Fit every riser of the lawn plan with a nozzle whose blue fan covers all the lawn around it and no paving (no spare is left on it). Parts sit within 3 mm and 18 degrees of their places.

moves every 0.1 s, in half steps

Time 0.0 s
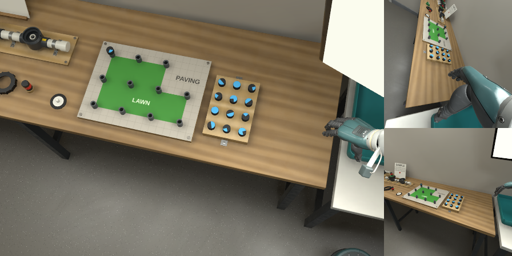C570 R596806348500600500430500571096t515488623i521606624m504606625r487607622l472604602e685793355

R501498496
Rm500498500
Ri498500500m500481499r500489501l500498501
R499500498i496500500m500456485r500458494l502476507
Ri495500500m502444462r502436467l506446496
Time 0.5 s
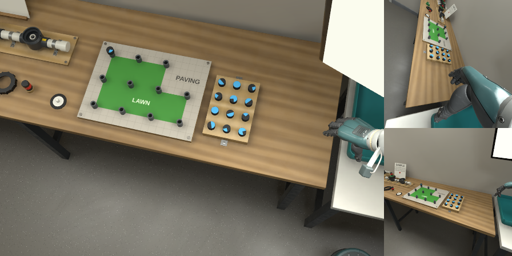C570 R596806348500600500430500571086t515488623i518605624m504573618r487578620l473590608e685793355

Rm502458456r503448447l507438468
Ri498500500m502481468r502475456l504461454
Rl502488462
Rm500499494
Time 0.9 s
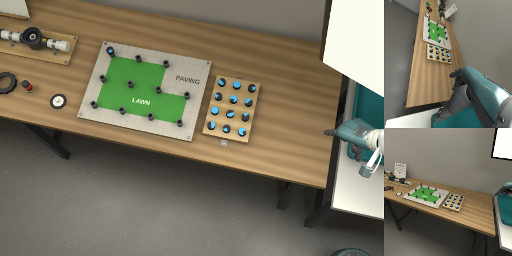C570 R596806348500600500430500571071t515488623i516605624m506543579r490539571l478539563e685793355

Rm500500495r500501495l501501494
Rl500500498 B500501499
B502504498
B504509495
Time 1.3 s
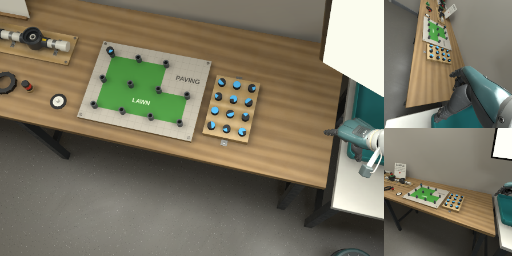C570 R596806348499600500430500571072t515488623i516605624m506544574r490540567l478539560e684793354

B506514492
B507518490
B509522488
B511526485
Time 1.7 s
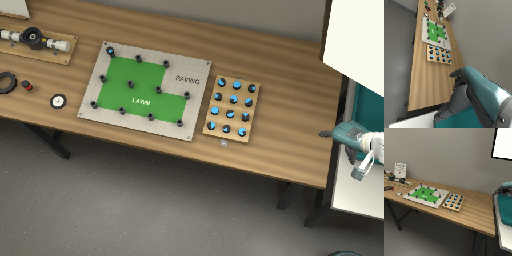C570 R592806347500600500432500573072t515488623i516605624m506544574r490540566l478539560e680793351

B512530482
B514534480
B516538478
B518541476
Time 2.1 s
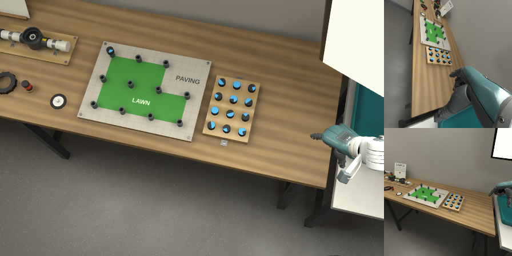C570 R584806344500600500437500577072t515488623i516605624m506544574r490540566l478539560e673793344

B519545474
B520548472
B522552470
B524554468
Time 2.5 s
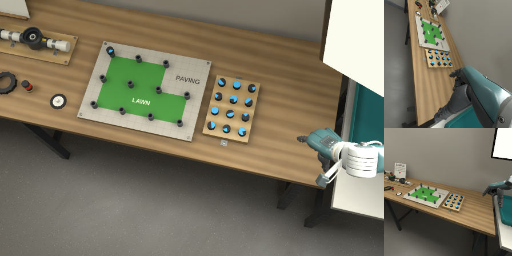C570 R573806342500600500443500582072t515488623i516605624m506544574r490540566l478539560e662793334

B525557466
B526560465
B527562464
R499498496 B528564463
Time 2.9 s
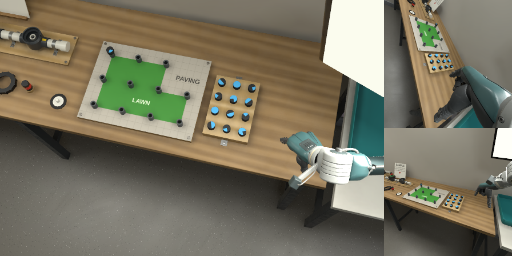C570 R559806340500600500452500588072t515488623i516605624m506544574r490540566l478539560e648793323

B529566461
B530568460
B531569459
B531570459
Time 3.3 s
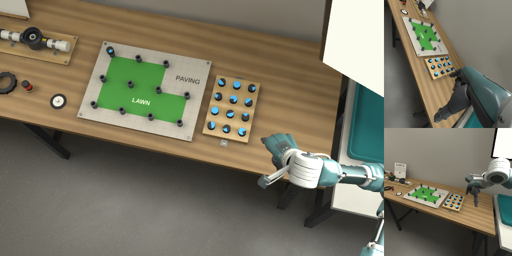C570 R543806340500600500463500593072t515488623i516605624m506544574r490540566l478539560e629793313

B531571458
B531572458
B532572458
B532572458
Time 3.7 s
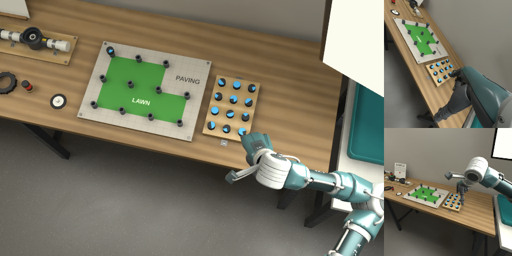C570 R527806342500600500474500597072t515488623i516605624m506544574r490540566l478539560e609793304

B532572457
B532572457
B532571458
B531570459
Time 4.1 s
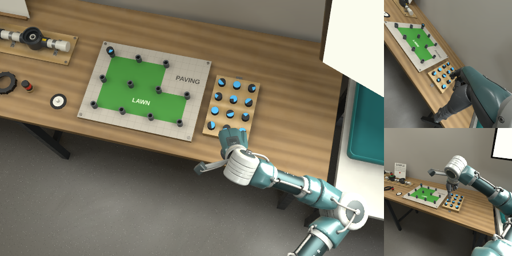C570 R510806346500600500486500599072t515488623i516605624m506544574r490540566l478539560e588793298

B530569460
B529568461
B529566462
B528564462
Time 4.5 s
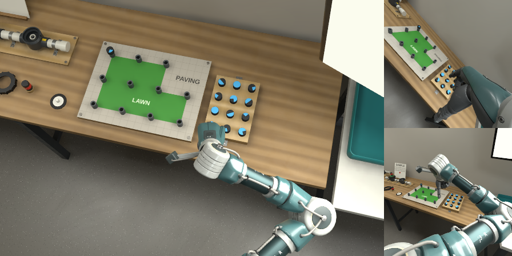C570 R496806351500600500498500600072t515488623i516605624m506544574r490540566l478539560e567793295

B527561463
B526559465
B524556467
B523554469
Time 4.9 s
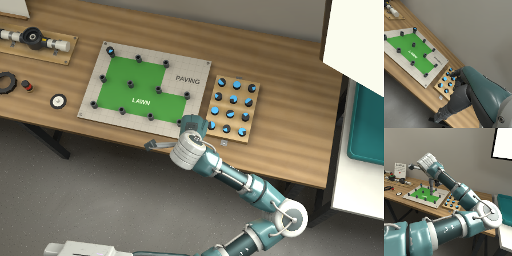C570 R485806356500600500507500600072t515488623i516605624m506544574r490540566l478539560e548793294

B522551471
B520548472
B519544474
B517540476
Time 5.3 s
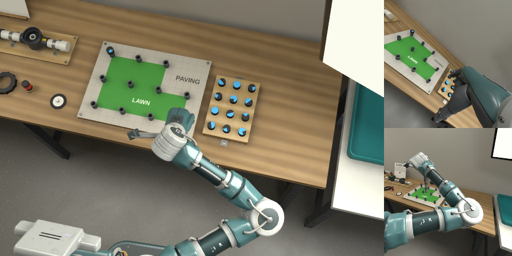C570 R474806362500600500515500599072t515488623i516605624m506544574r490540566l478539560e533793295

B516537479
B513533481
B512529483
B510525485
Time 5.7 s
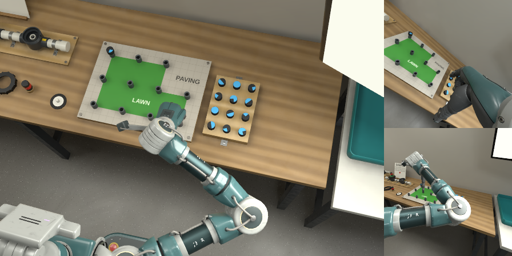C570 R468806367500600500521500598072t515488623i516605624m506544574r490540566l478539560e523793296

B509521488
B507517491
B505512493
B503508495
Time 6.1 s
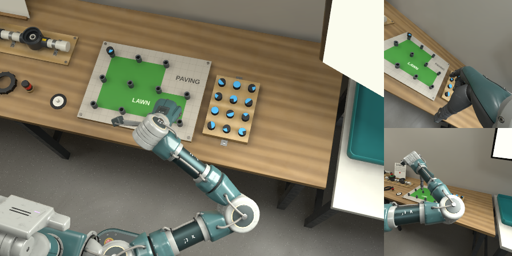C570 R465806369500600500523500597072t515488623i516605624m506544574r490540566l478539560e518793297

hold
hold
hold
hold
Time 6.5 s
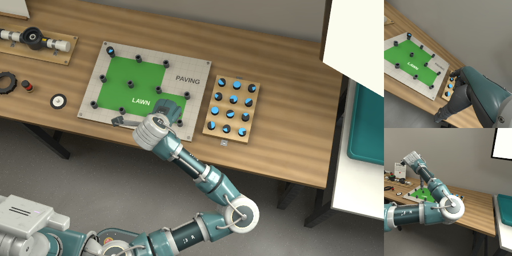C570 R465806369500600500524500597072t515488623i516605624m506544574r490540566l478539560e517793297

R498500501500498500500
R500502506499492498500
R506506510497486497500
R511510515495480495500
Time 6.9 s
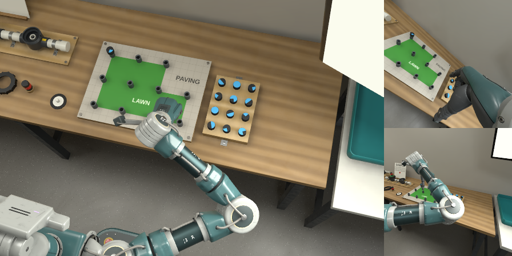C570 R466807371501600499517501599072t515488623i516605624m506544574r490540566l478539560e517794297

R515512520497476495500
R520514526498470493500
R527516532498466491500e505500487
R532518535500462492500e506500485
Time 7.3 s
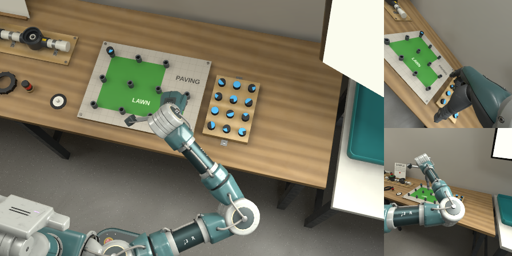C570 R472810377507600497495503600072t515488623i516605624m506544574r490540566l478539560e518794296

R539518539504460491500e506502483
R547522541507460487500e506506483
R555520543512460487500e507504481
R563520545514460485500e507504481
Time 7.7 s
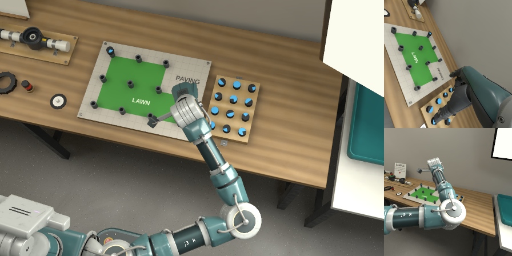C570 R483814386515599506466499594072t515488623i516605624m506544574r490540566l478539560e519795293

R571522545517462482500e504508485
R576522542520466478500e504508485
R581522539521468476500e504506483
R584518536521472474500e504504483
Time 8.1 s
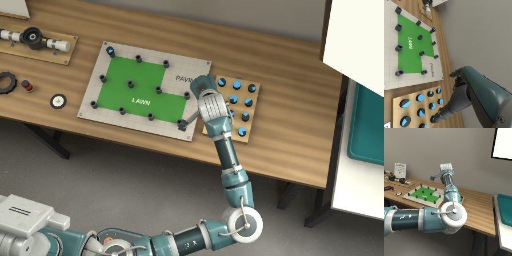C570 R500819396526593524444495583072t515488623i516605624m506544574r490540566l478539560e520796290

R585516532522476473500e504504483
R584516528522480473500e504504485
R579512522520484472500e503504486
R574508517517488473500e502502490
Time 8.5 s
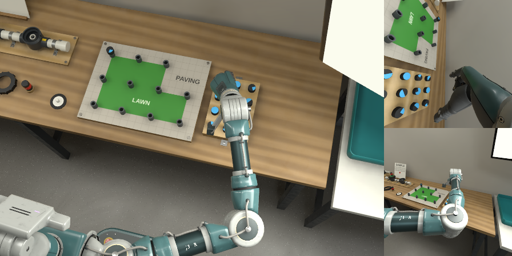C570 R518822402539583541433495574072t515488623i516605624m506544574r490540566l478539560e520796287

R565506511514490477500e502502492
R554504506511492480500e502502492
R540504504508494484500e501502496
R526502503505498487500
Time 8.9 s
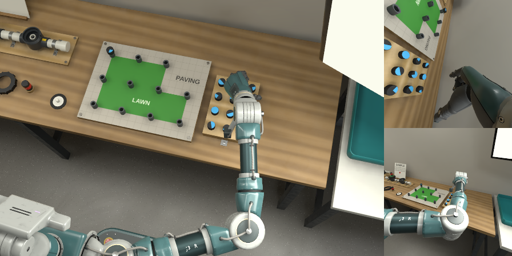C570 R530823404547574549429499570072t515488623i516605624m506544574r490540566l478539560e521796285

R512500501504500493500
hold
hold
R497498497
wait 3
R495496497
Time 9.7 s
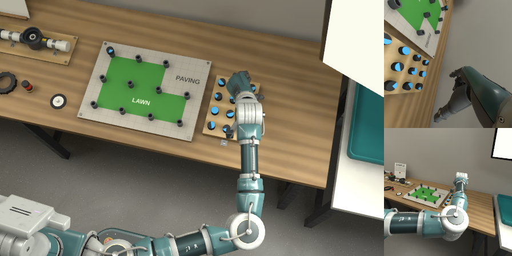C570 R531823405549572549429500570072t515488623i516605624m506544574r490540566l478539560e521796285

R493496496
hold
hold
hold
R498504500t500504501i500497501
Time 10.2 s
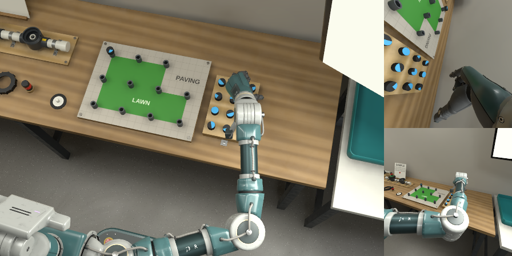C570 R531822404549572549429500570072t515488623i516605624m506544574r490540566l478539560e521796285

R498510500t500509501i500491501
R498520500t500511501i500489501
R500528498t500513500i500488500
R500538498t500512500i500488500
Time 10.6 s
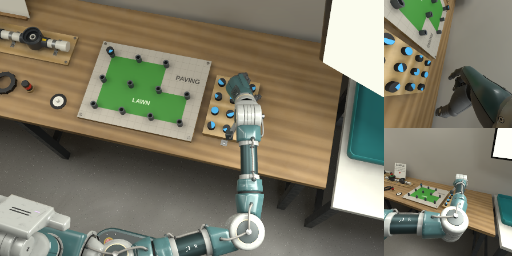C570 R531826404549572549429500570054t515500624i516593625m506544574r490540566l478539560e521798285

R500544498t500513500i500487500
R500550500t500514500i500487500
R502552499t500513500i500487500
R502554499t500501500i500498500
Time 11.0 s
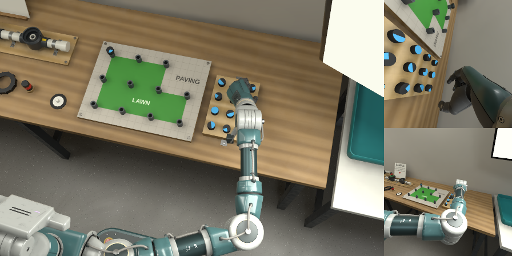C570 R532837405549572549429500570030t515516624i516577625m506544574r490540566l478539560e520801284

R502552499t500504500i500495500m500500499r500500498l501500499
R502550500t500501500m501500500r500500499l501500500
R502546499t500503500m500500501
R500542498t500501500i499500500m500500501r500500501
